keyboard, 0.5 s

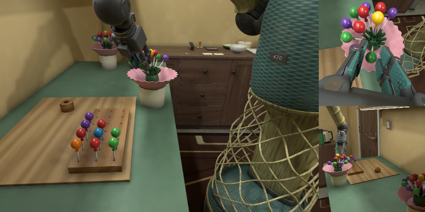R -56 184 677, 24 74 63, 91 4 -40, 29. Camera 380, 1 46 89, 100 -2 0

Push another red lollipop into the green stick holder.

> a26 r15 s56 k8 q5 j2
